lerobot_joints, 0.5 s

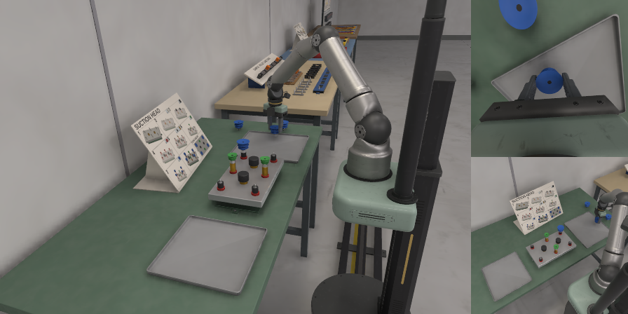R joints 46 41 8 92 -7 48 -103, 475 -366 55, 0 0 -100, -93 37 0, 50. Torso joints 522. Base. Camera 60 1218 700, 33 -84 -44, -94 -35 -5
{"j1.pos": 45.8, "j2.pos": 41.2, "j3.pos": 8.1, "j4.pos": 91.7, "j5.pos": -7.1, "j6.pos": 47.5, "j7.pos": -103.0, "grip.pos": 46, "t1.pos": 522.0, "forward.pos": 0.0, "left.pos": 0.0, "turn_left.pos": 0.0}

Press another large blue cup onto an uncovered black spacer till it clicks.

{"j1.pos": 40.6, "j2.pos": 28.4, "j3.pos": 9.5, "j4.pos": 107.5, "j5.pos": -6.3, "j6.pos": 44.5, "j7.pos": -96.0, "grip.pos": 37, "t1.pos": 522.0, "forward.pos": 0.0, "left.pos": 0.2, "turn_left.pos": 0.0}
